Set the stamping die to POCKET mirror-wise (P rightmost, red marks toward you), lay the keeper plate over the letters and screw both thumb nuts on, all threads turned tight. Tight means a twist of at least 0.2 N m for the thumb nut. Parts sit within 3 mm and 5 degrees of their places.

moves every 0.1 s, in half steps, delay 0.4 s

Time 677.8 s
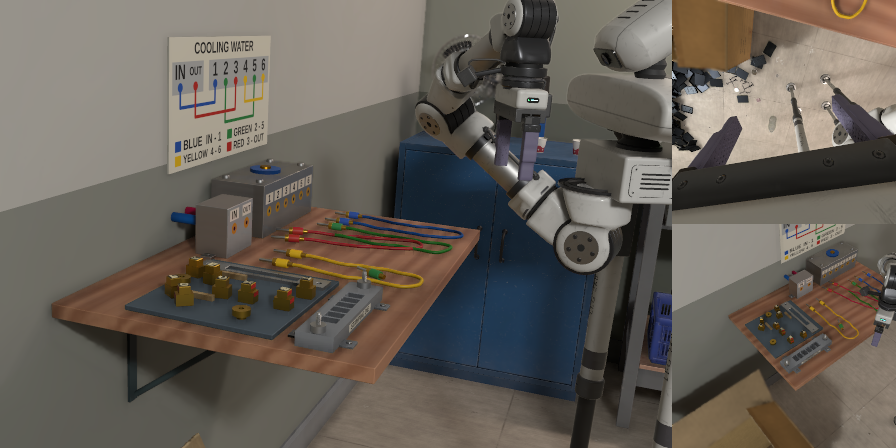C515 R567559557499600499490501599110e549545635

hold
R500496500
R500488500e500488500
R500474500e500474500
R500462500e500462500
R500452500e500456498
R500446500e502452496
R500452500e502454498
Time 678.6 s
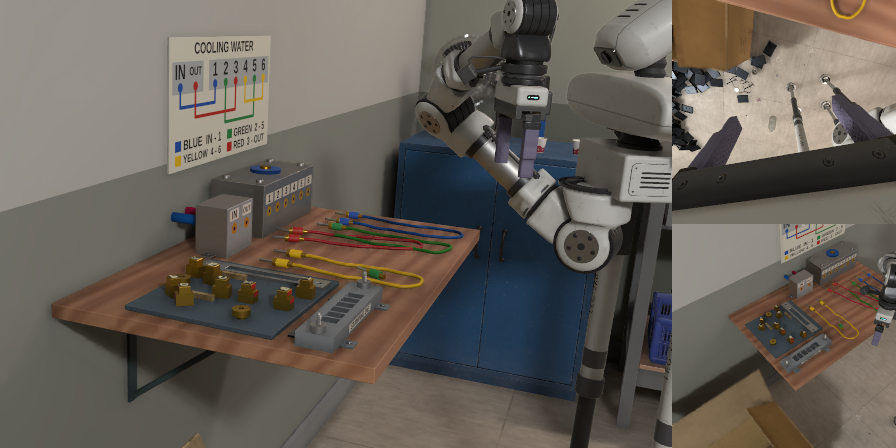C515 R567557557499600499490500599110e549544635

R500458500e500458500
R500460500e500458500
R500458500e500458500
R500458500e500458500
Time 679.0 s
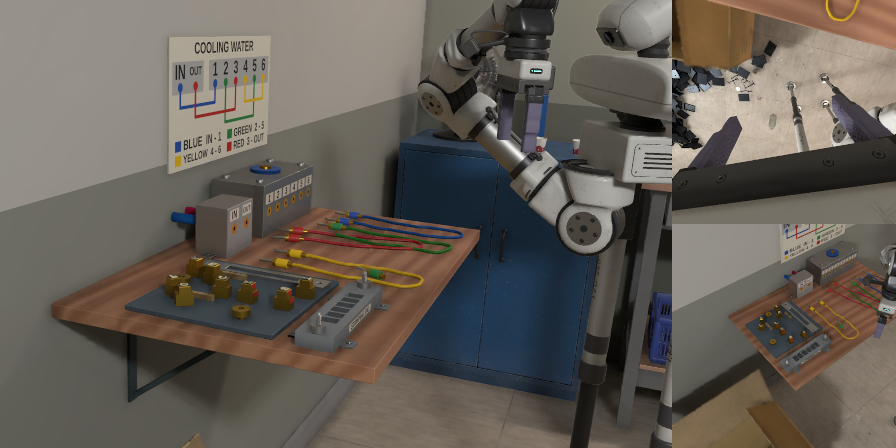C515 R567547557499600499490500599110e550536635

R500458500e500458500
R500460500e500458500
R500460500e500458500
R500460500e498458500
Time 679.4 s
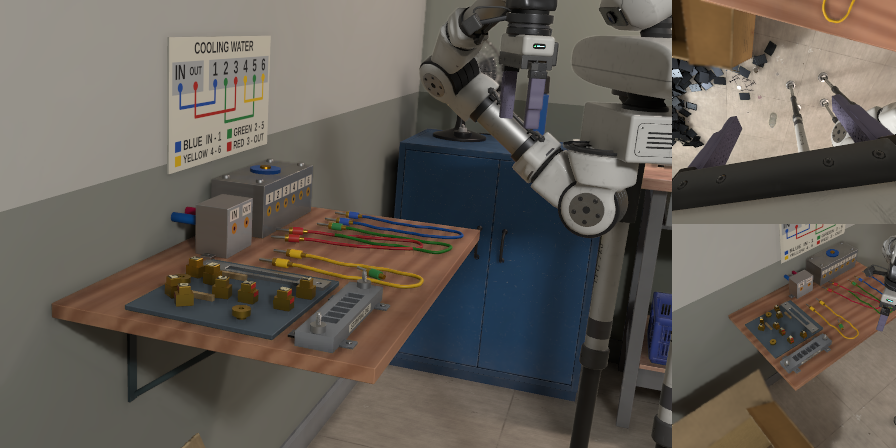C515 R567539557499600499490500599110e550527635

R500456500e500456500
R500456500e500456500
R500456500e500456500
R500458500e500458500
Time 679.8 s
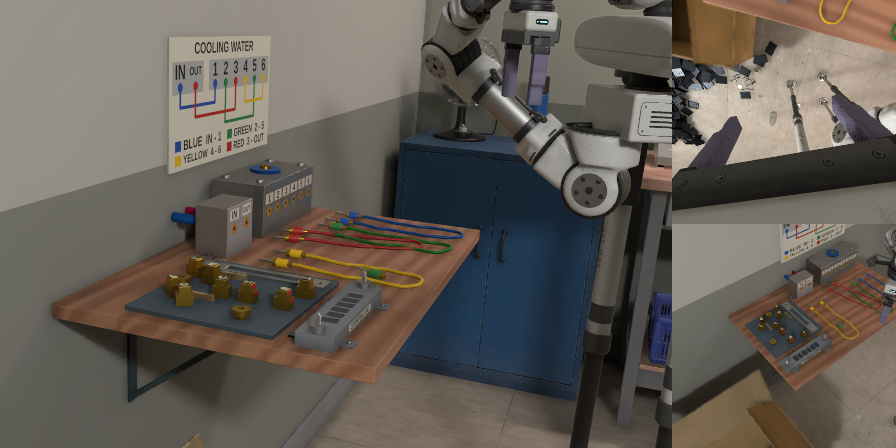C515 R567530558499600499490500599110e550518635

R500464500e498460502
R500476500e498468504
hold
R500498500
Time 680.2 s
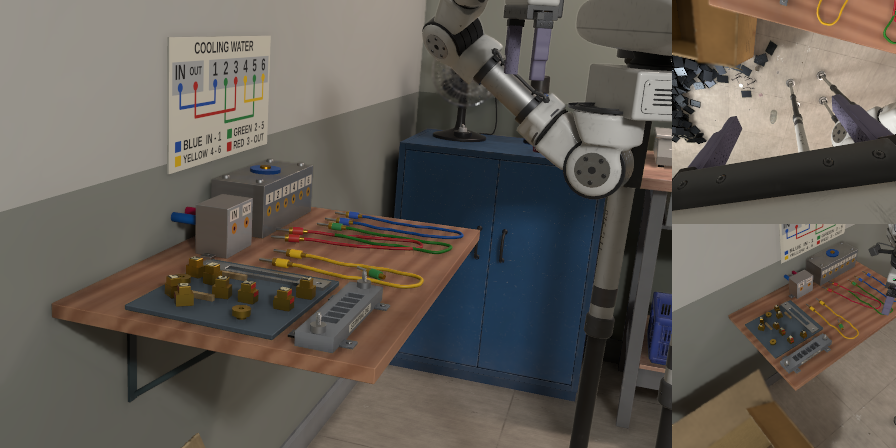C515 R567521558499600499490500599110e550509635

hold
hold
hold
B503500501
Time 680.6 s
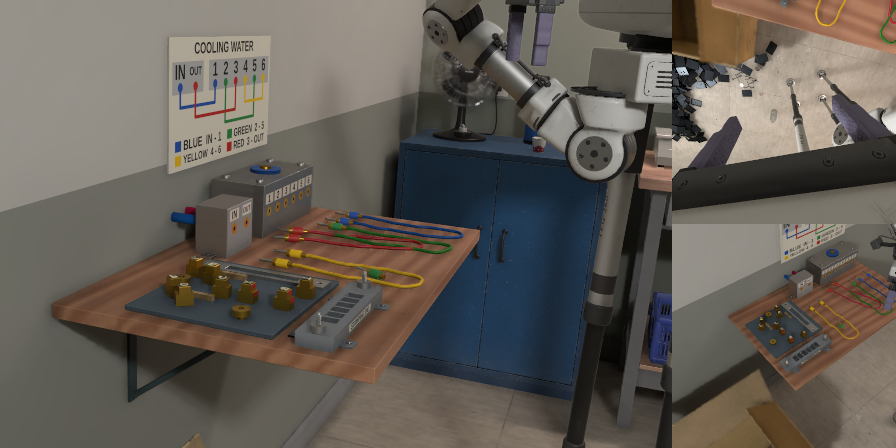C515 R568517557499600499490501599110e549503635

B515501505
B531503511
B546505517
B553506520
B552505519
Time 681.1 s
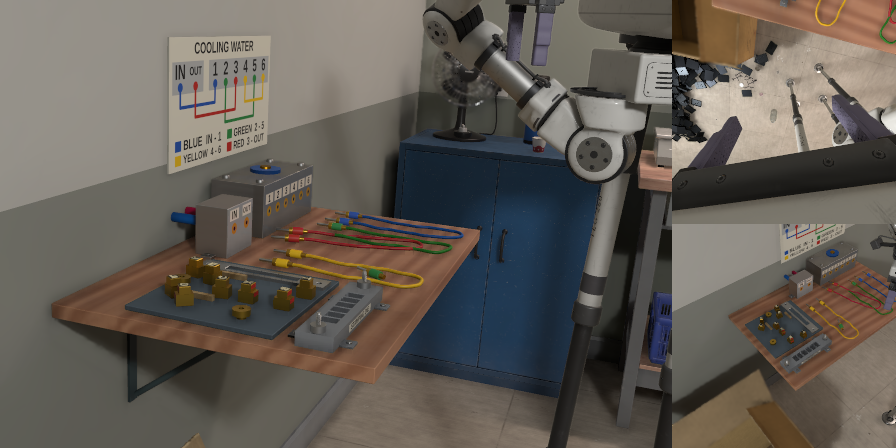C515 R567517557499600499490501599110e549503635

B543504516
B528503510
hold
hold
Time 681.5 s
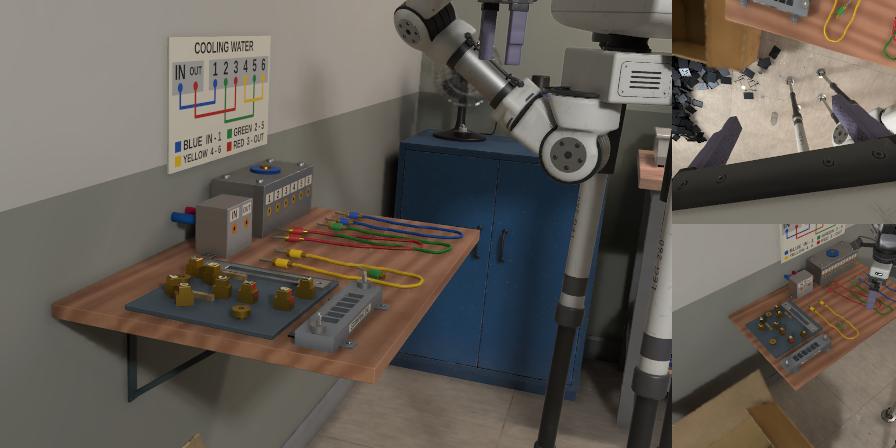C515 R554517549499600499485501599110e532503626

hold
hold
hold
hold
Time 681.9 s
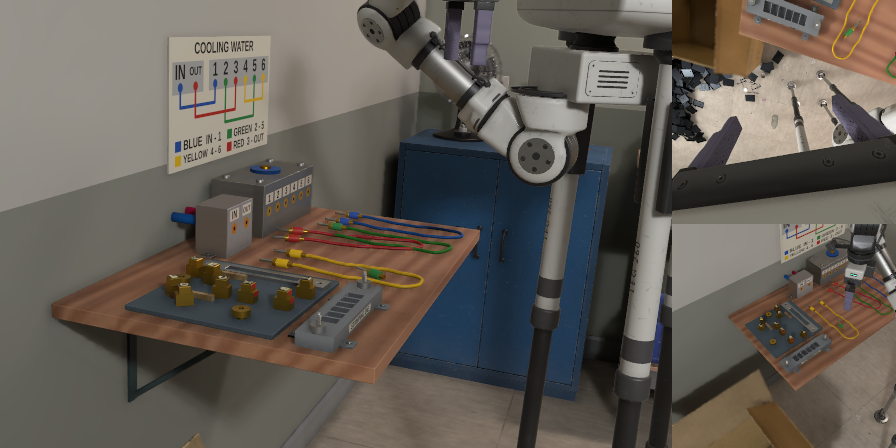C515 R542517543500600500482500598110e519503619

hold
hold
hold
R494504501500504500500
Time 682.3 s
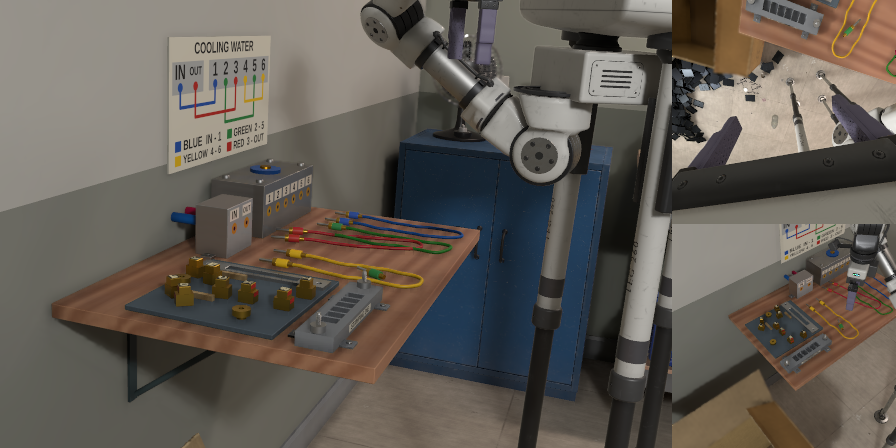C515 R544517543500600499482500598110e520503619

R487510504500508500500
R463518512498522500500
R438524520496538499500
R407532531494560499500
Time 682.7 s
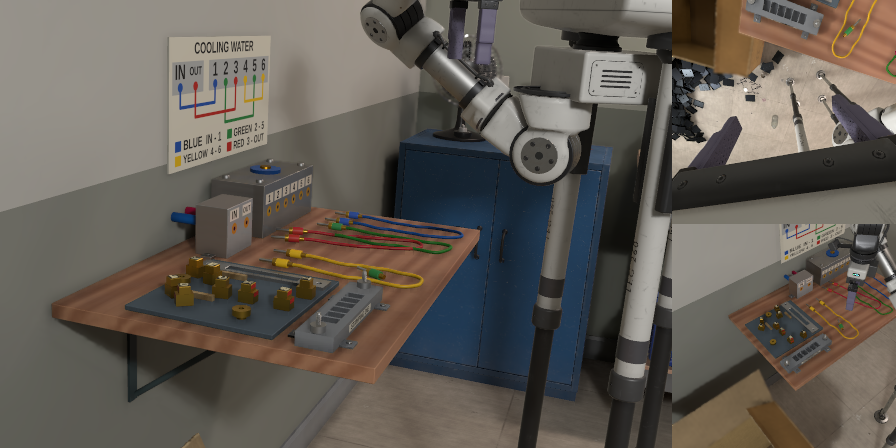C515 R544517543499600499482500598110e520503619

R384538537492574501500
R365544543490584498500e526526574
R356546546489590496500
R352550547489594496500
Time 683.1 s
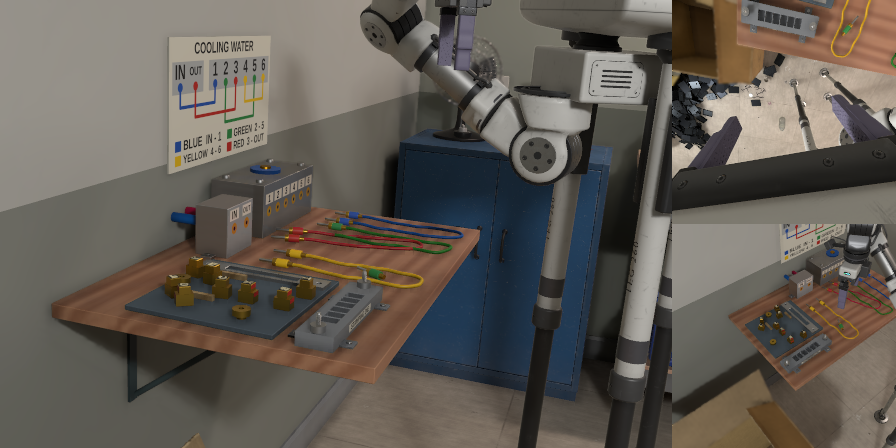C515 R536520545500600498497502600110e520506624

R352552545490592496500
R352554545489592492500
R354552546489592492500
R363552543489586492500
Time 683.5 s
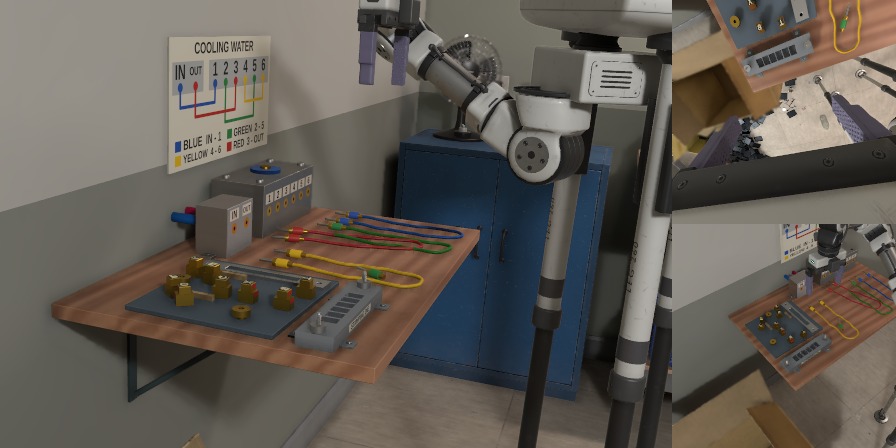C515 R510529553499600492552507585110e524511639

R378548538491576492500
R404546528491558492500
R432542519495542495500
R462536510496524497500
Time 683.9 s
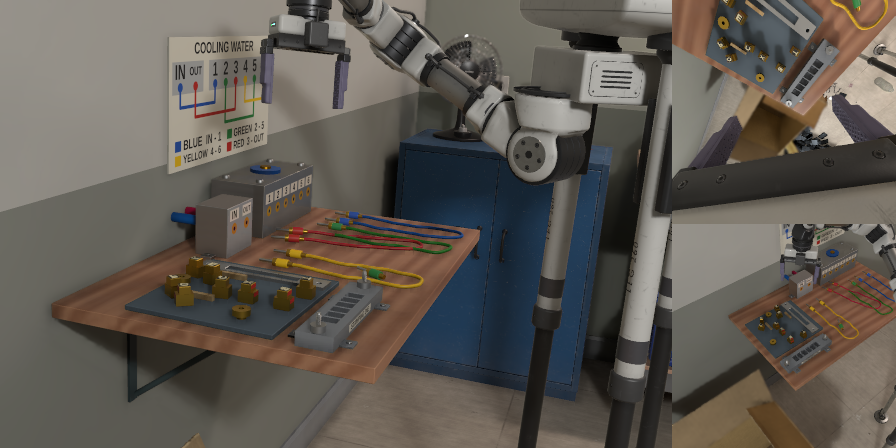C515 R480540562498599486593507535110e525516644

R483528503
R496518499500502502500
R500512498
R500506498
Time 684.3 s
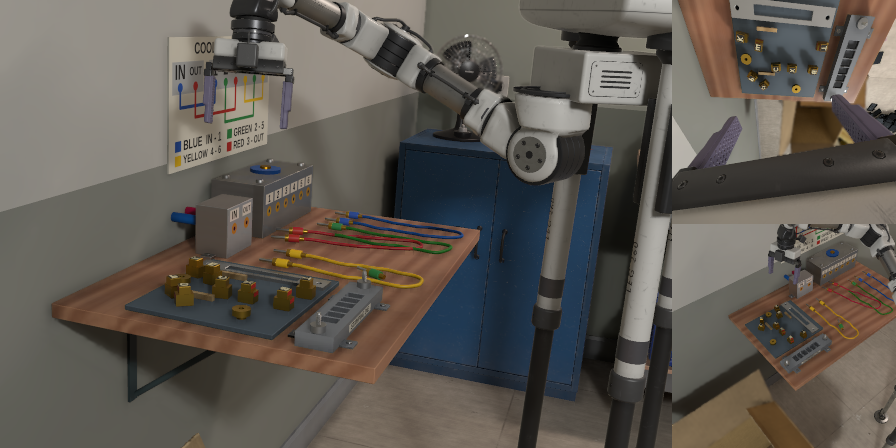C515 R460549569497598482600502492110e522520643

hold
R500500500
hold
R500500500500500500460
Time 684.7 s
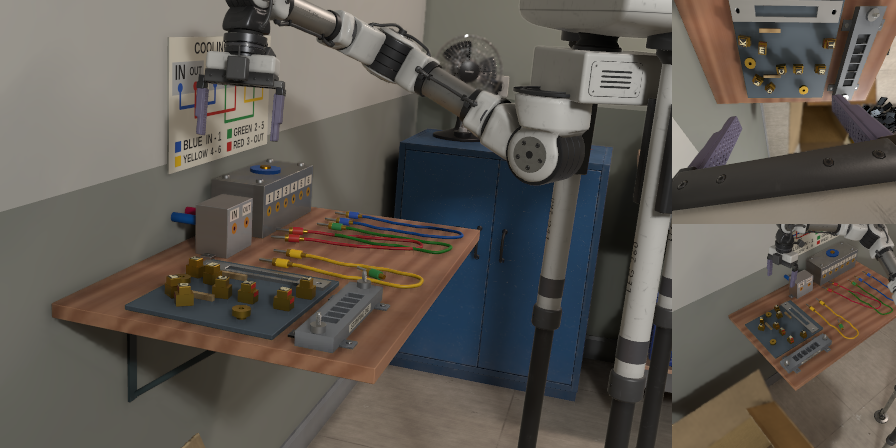C515 R458554569496598482599502488110e522521643

R498506500500496500460
R496512497502490502460
R491524494503472505500
R483534491505454507460
R474546487508430510460
R466554486510410512465
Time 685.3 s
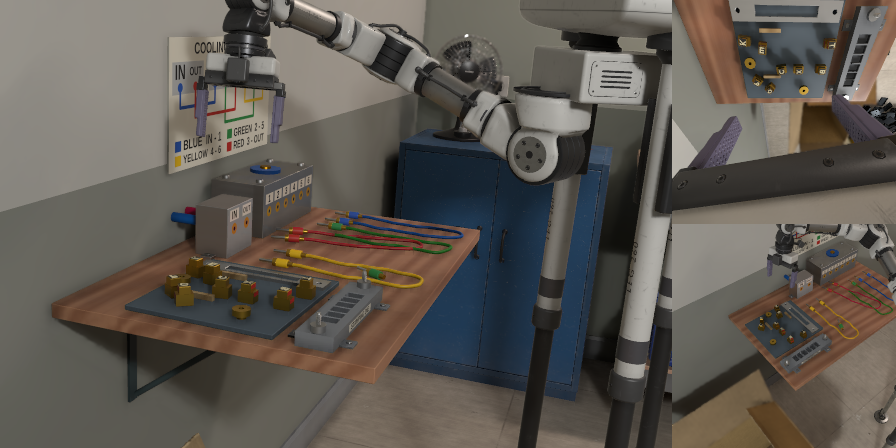C515 R458555569496598481599502489110e522522644

R463562481512396514500
R459568481512390514500
R459572481510386512500
R459574481511386508500
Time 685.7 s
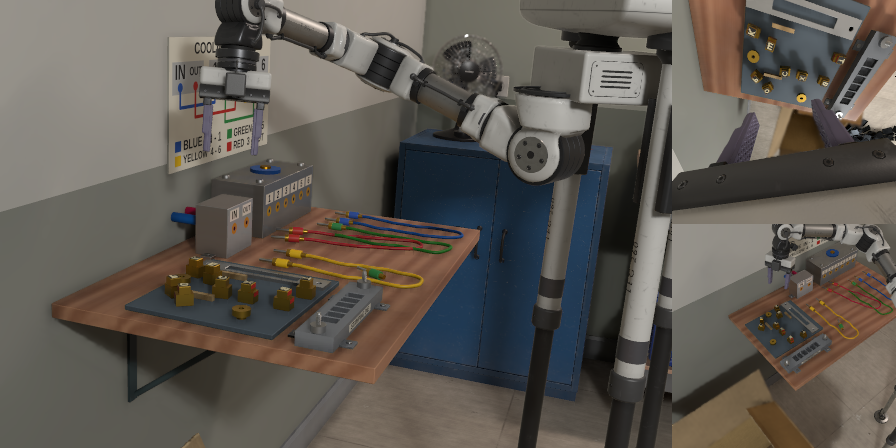C515 R454561567497599484598506519057e518527641

R459576481511386508500
R459574481511386506500
R462572483510394504500
R466570484508404503500
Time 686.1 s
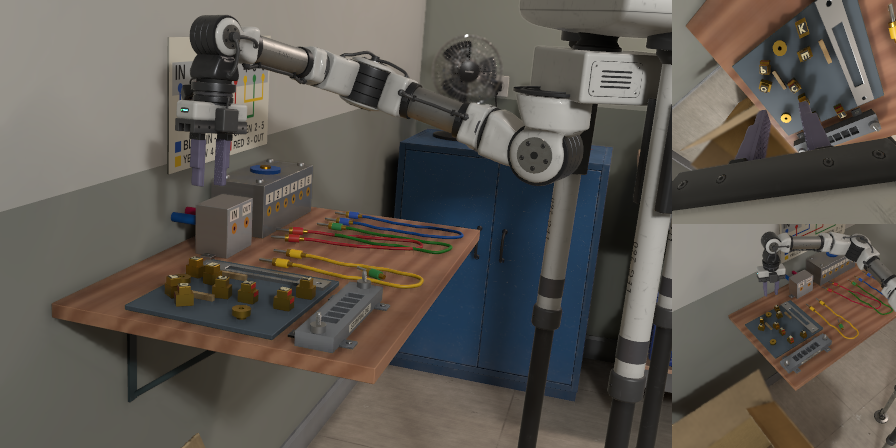C515 R446575563498599490557509582036e510536634

R474566487506426501500
R481558491504448501500
R491548494502470500500
R496540497
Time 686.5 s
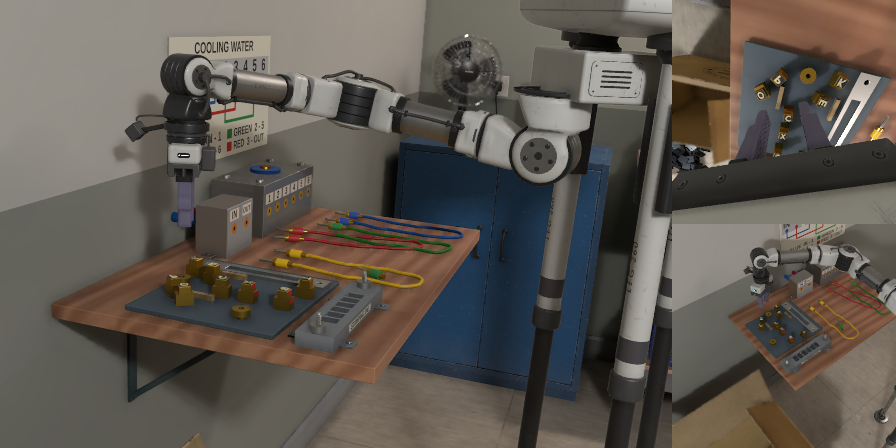C515 R438590560500600497482503598036e504544624

R498528500500496502500
R500520502
R500508500500500500500
R500502500
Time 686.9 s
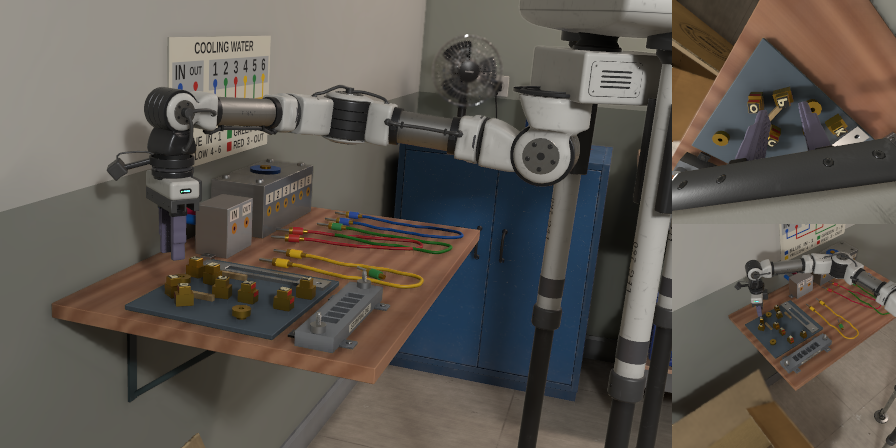C515 R434602557501600501445500583036e502550619

hold
R500500500
R500502500
R502512500
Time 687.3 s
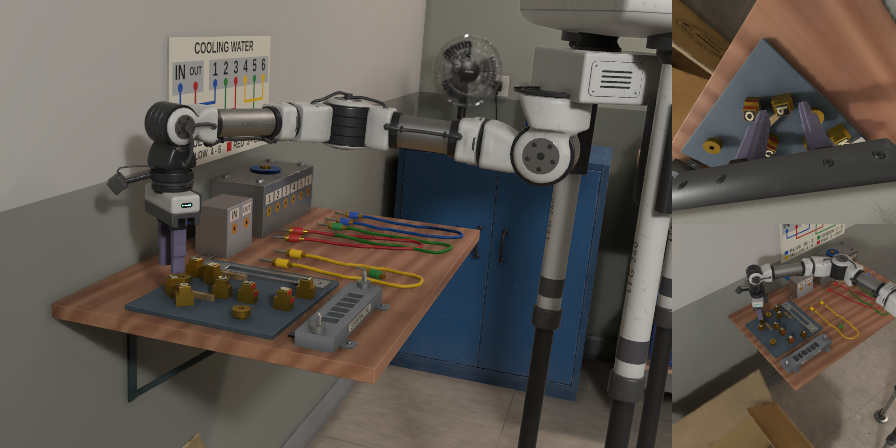C515 R434607558500600500443500582036e502552619

R504522499
R504524499500498502500
R504522499
R502516500
R500512500500500500477
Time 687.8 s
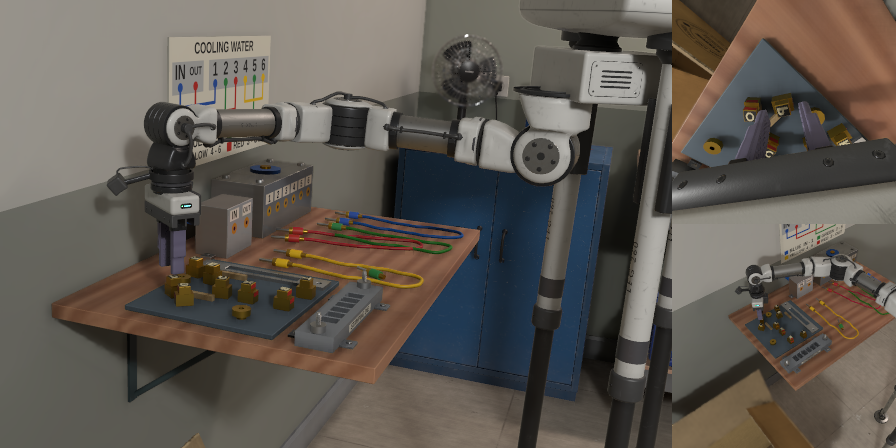C515 R434607557500600500443500582036e502552619

hold
R500502500
R500500500
hold
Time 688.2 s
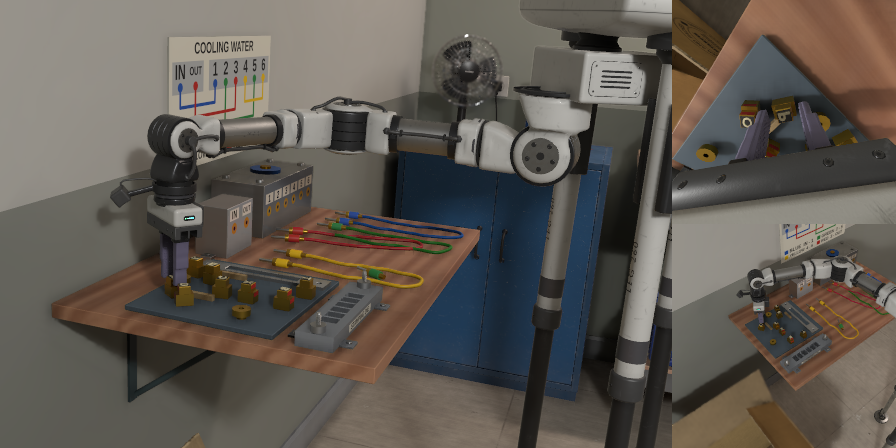C515 R435612557499600500442499582036e502554620

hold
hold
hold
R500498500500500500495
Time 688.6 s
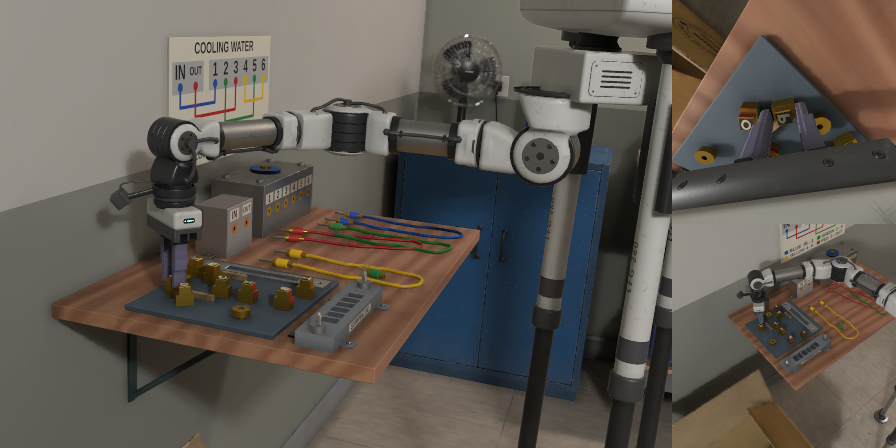C515 R435613557499600500442499582022e502555620

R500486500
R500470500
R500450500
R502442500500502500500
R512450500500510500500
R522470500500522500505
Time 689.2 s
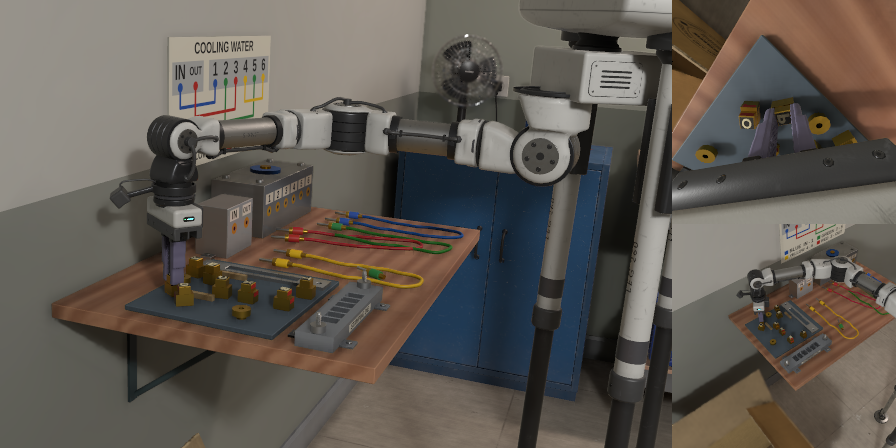C515 R435611557499600500442499582017e502554620

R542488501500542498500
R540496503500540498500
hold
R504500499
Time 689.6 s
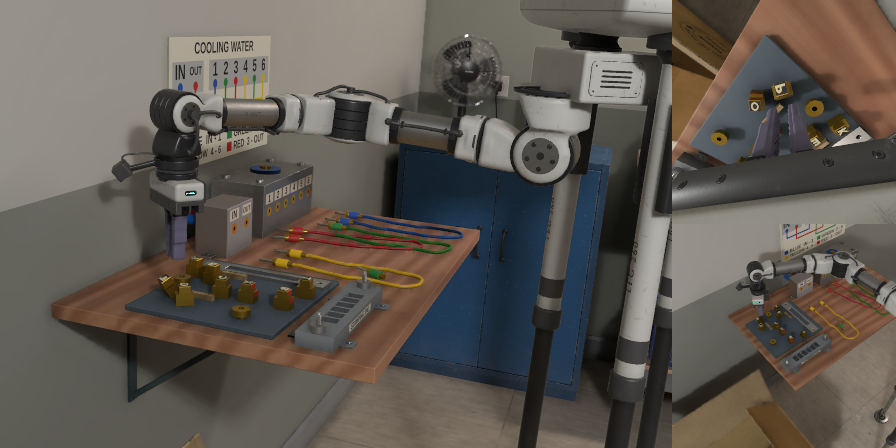C515 R436601557499600500446499584012e503549620

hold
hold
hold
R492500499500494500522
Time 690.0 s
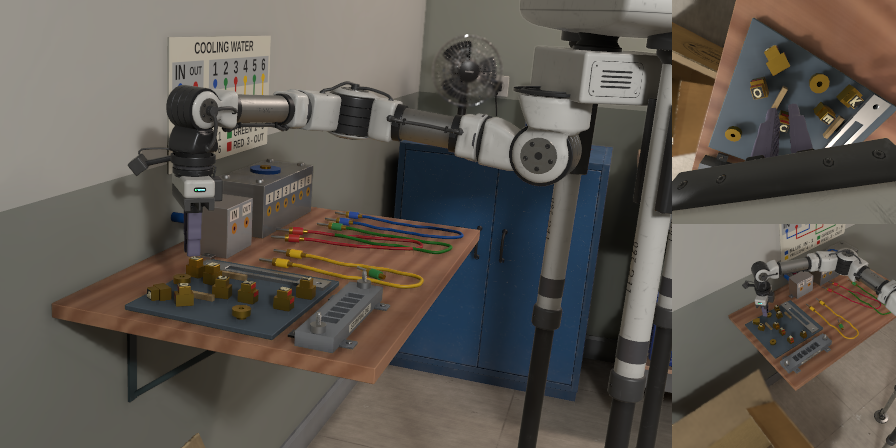C515 R442600558499600501465499593013e504548625

R483500495500488500500
R469500491500478500500
R459502489500470500500
R455510488500468500500
R459518489500472502500
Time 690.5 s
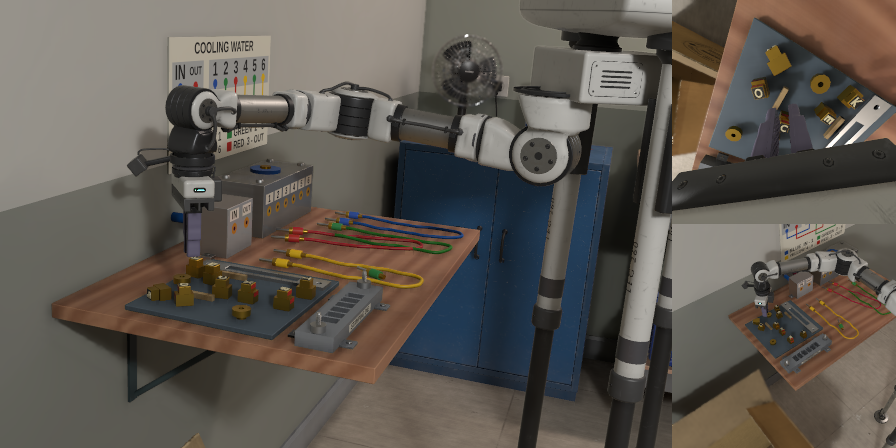C515 R442600557500600500463499593013e504548625

R473526493500482502500
R488528498
R498526500500498500500
R500520498
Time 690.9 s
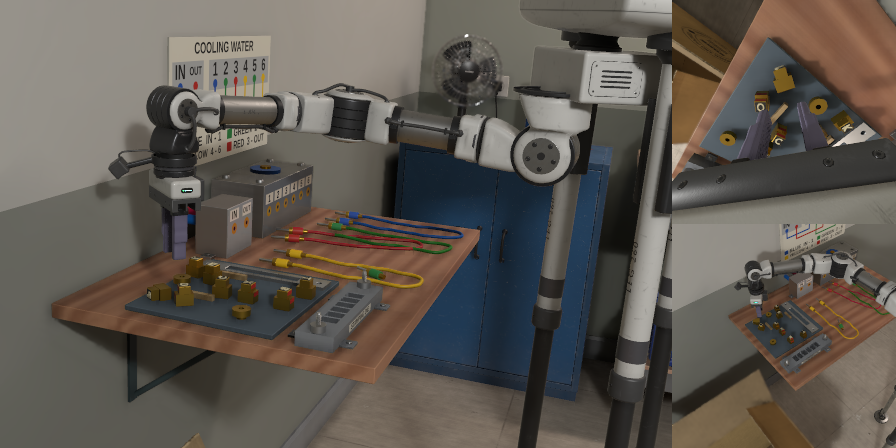C515 R434601555500600501446500584035e502549617

hold
R500504500
hold
hold
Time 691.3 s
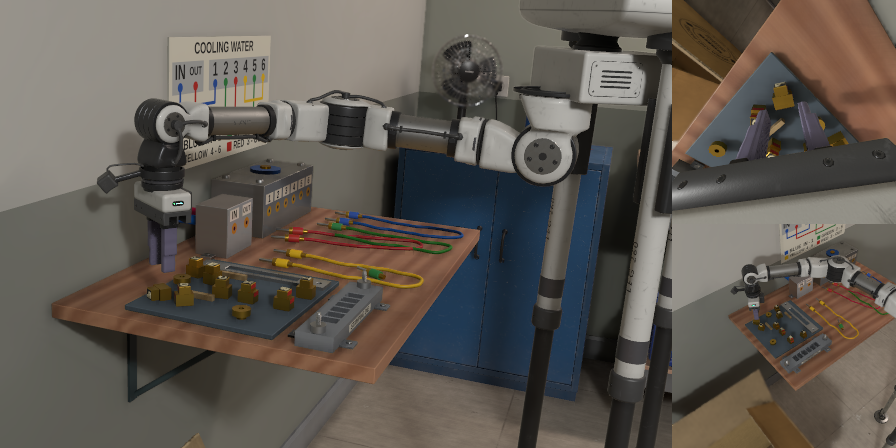C515 R431606554500600500440500580035e501551614

hold
R498504500
R498516500
R500526500
R500528500
R500524500
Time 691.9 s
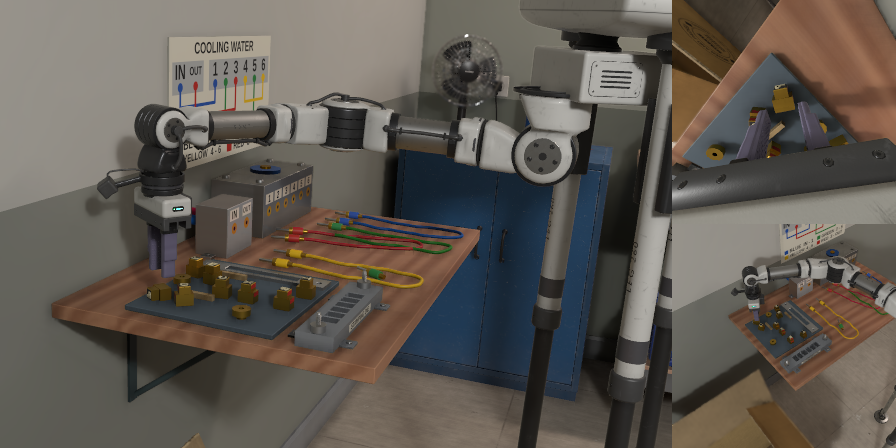C515 R431608554500600500440500580035e501552614

R500520500
R500514500500500500487
R500508500
hold
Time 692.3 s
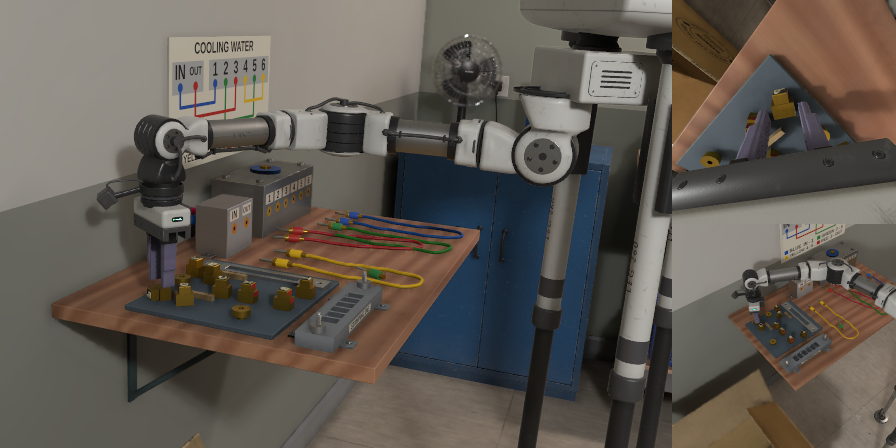C515 R431612554500600500440500580035e501554614

hold
hold
hold
R500498500500500500493
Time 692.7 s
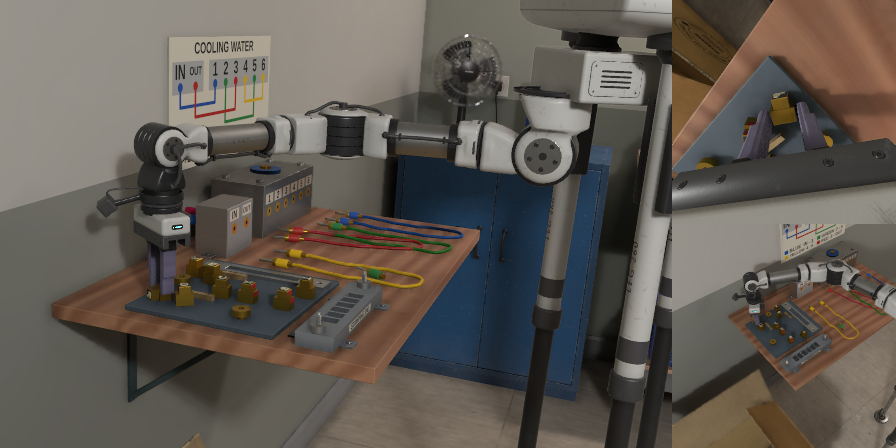C515 R431615554500600500440500580027e500556614

R500488500500500500504
R500472500
R502456500
R508448503
R531456509
R558470518
R588486530
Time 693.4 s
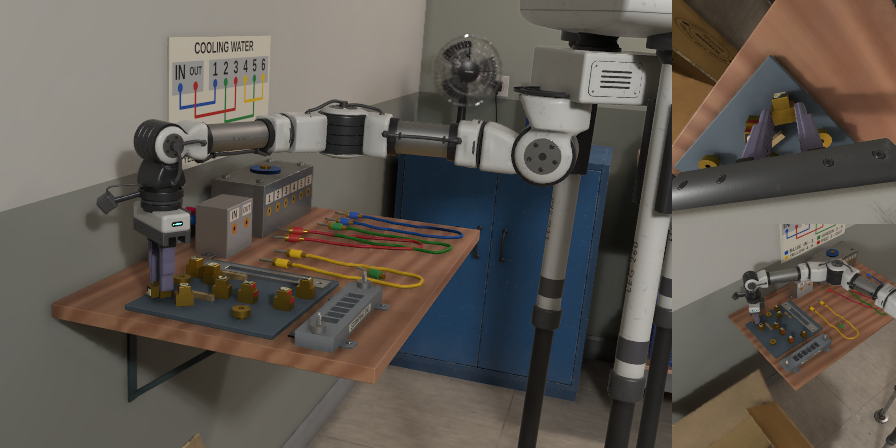C515 R431613554500600500440500580027e500554614

R611496538
R625502542
R625504540500500498500
R613512536
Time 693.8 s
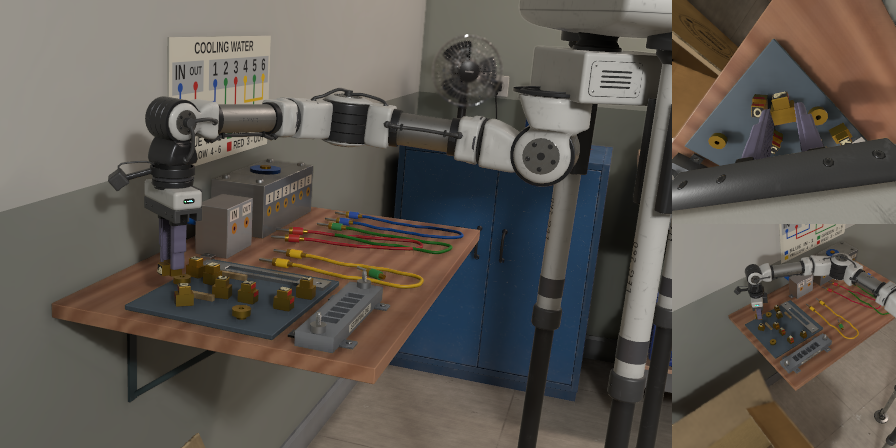C515 R437604556499600500440499580027e502550620

R596522531e540516560
R564532519
R533536510
R510530504
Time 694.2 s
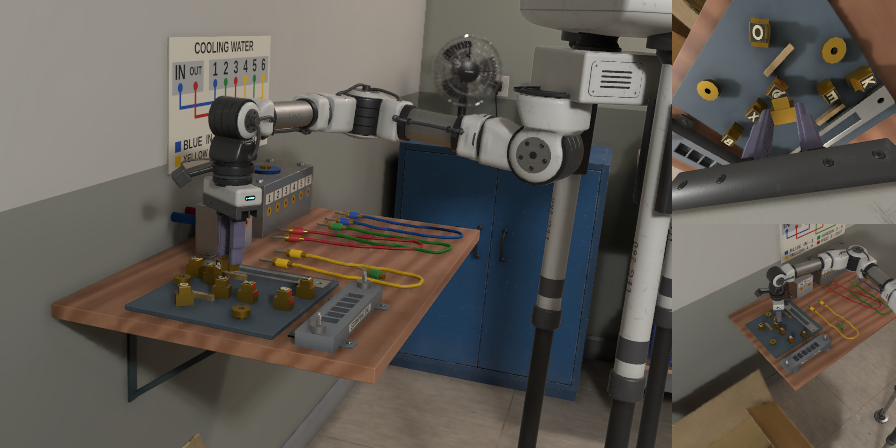C515 R460604564499600500440499580027e512549640

R502522500
R500512500
hold
hold
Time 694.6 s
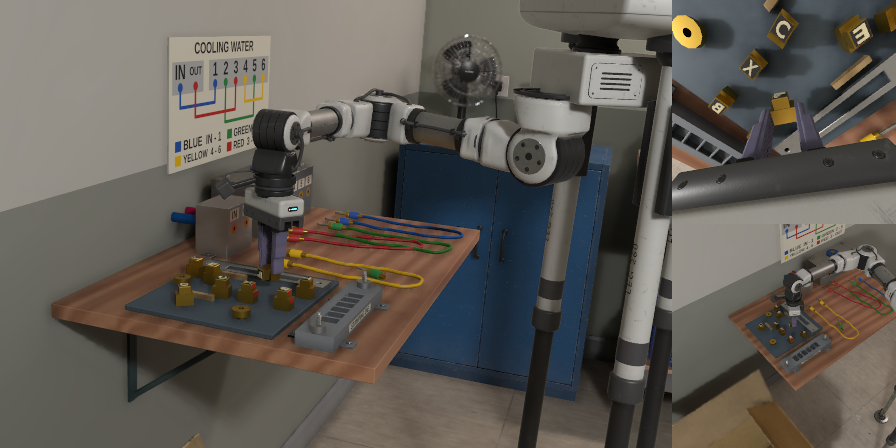C515 R473609569499600501440499580027e518553649

hold
R500502498
R498506498
R498508498
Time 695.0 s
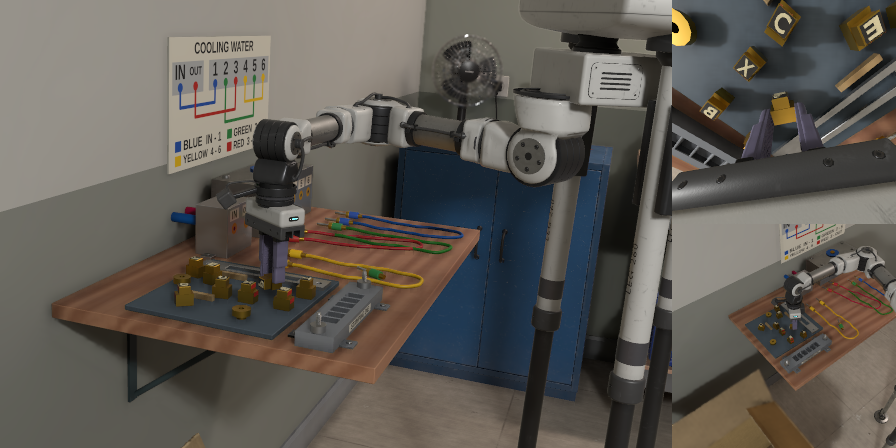C515 R474613569499600501440499580027e518554650

R498510500
R500510500
R500510500
R500508500
R500500500
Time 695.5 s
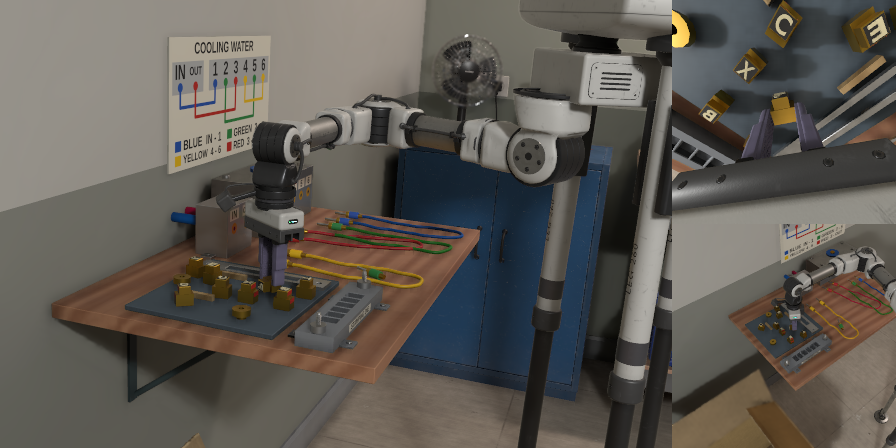C515 R474614569500600500440499580027e518555649

hold
hold
hold
hold
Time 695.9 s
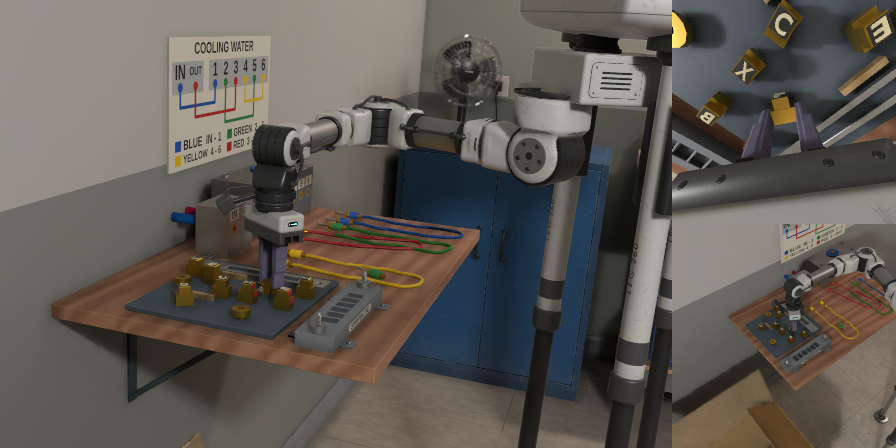C515 R473615569500600500440499580027e518555649

hold
R500500500500500500510
R500500500500500500508
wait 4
R500500500500500500505
R500500500505500493500
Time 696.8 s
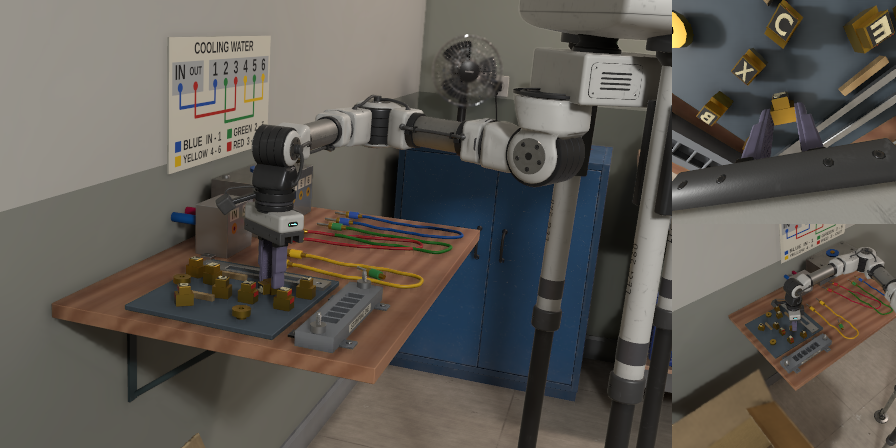C515 R473615569499600500440499580027e518555649

R500500500511500484500
R498502500524500468500
R498504500537498452500e440476400
R498504498543498442500e435456371
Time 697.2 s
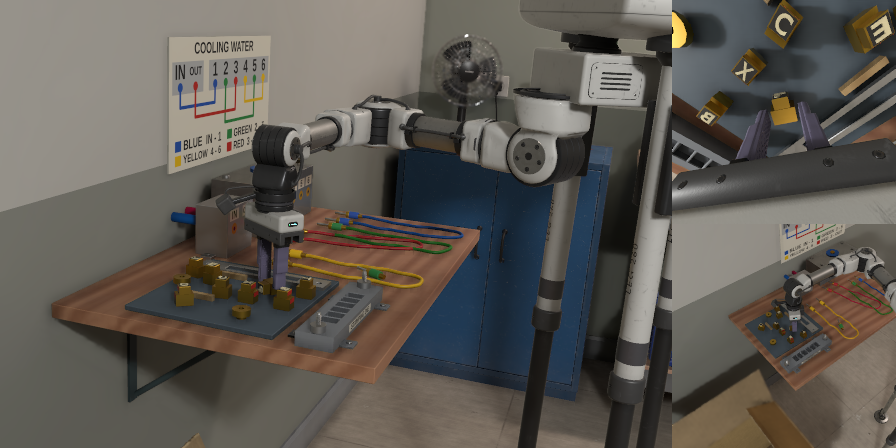C515 R474615569499600500440499580035e518555649

R498502498543500442500e443456360
R498500500534502455500e461470384
R498500500523500472500e480482419
R500500502511500486500
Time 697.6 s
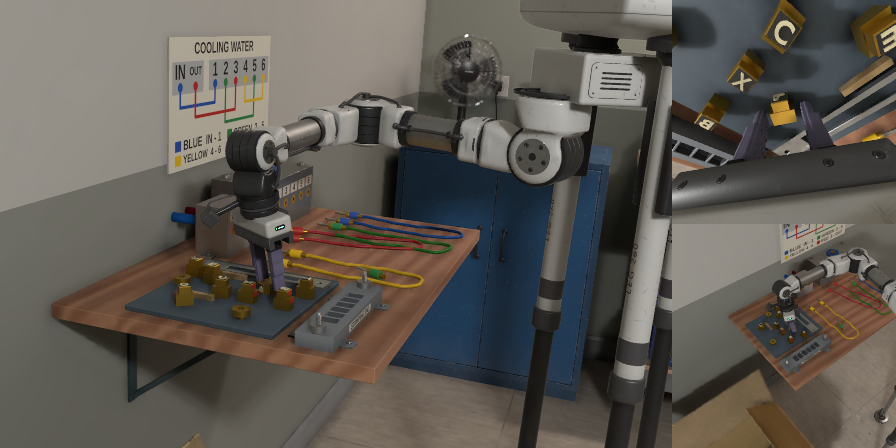C515 R473615569515598512440500580040e510552637

hold
hold
hold
R502504500502500502500
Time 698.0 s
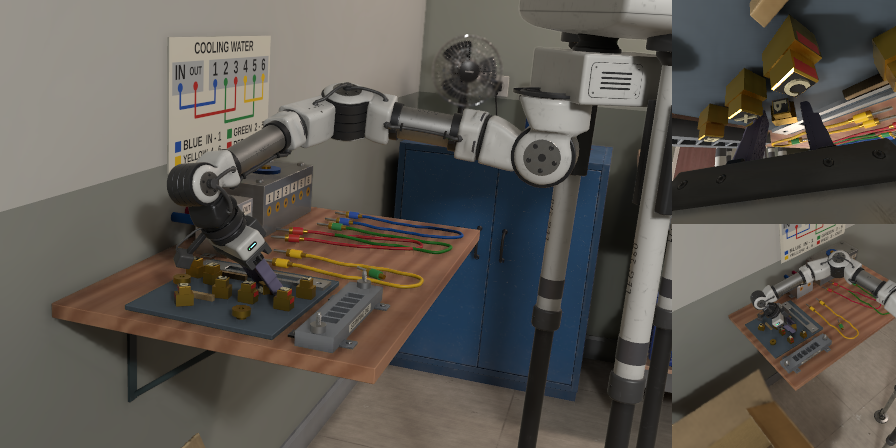C515 R473616568549578538439500579040e501546614

R504506501502500502482
R504504503
hold
hold
